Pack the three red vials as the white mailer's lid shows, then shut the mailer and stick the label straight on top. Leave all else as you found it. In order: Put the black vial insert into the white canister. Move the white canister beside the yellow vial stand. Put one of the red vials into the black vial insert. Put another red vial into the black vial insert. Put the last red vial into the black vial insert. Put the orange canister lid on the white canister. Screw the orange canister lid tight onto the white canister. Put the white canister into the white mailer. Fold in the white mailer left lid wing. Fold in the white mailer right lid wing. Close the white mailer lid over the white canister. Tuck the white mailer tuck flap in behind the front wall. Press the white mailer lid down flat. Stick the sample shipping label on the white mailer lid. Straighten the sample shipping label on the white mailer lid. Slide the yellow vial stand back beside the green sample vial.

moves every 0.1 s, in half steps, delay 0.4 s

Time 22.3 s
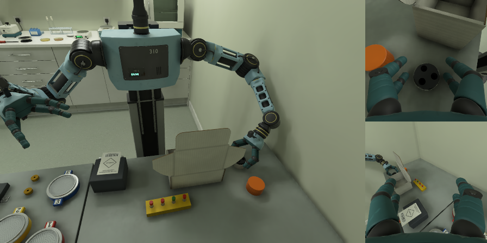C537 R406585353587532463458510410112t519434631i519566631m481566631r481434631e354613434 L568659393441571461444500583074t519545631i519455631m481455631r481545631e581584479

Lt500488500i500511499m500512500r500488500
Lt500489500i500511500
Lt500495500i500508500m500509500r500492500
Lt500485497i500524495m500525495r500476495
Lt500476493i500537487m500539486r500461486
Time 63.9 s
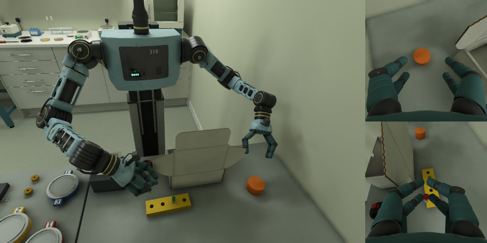C537 R475637346575565506507501400003t519489629i519509629m481513631r481487630e381611394 L578637381483571431403500524071t519544631i519456631m481456631r481544631e565608492

R525508610497520490500t500496502i500505502m500498499r500502500
R522504571497512492500i500505502
R514502538
Rt500503498i500496498m500490496r500510496
Rt500509496i500488494m500483492r500517492
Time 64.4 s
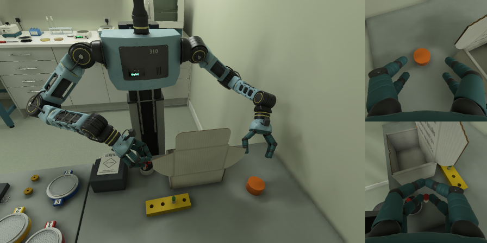C537 R469640373576564488485500401000t519492629i519505628m481512631r481488630e360612413 L578637382483571431403500524071t519544631i519456631m481456631r481544631e565608492

Rt500509496i500487494m500482492r500517492
Rm500483492
R496500502t500499500i500499500m500492497r500508497
R491500505t500496502i500505502m500498499r500502499
R483502510t500496502i500505502
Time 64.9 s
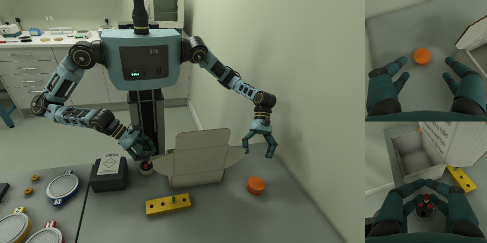C537 R471640379577562485481500402000t519493628i519505627m481512630r481488630e359614419 L578637381483571431403500524071t519544631i519456631m481456631r481544631e565608492

R470506517
R461510522t500503498i500496498m500490496r500509496
R461514521t500509496i500488494m500483493r500516493
R470520517t500509496i500487493m500482492r500517492
R480522512i500490495m500483492
R491520507t500499500i500499500m500492497r500508497
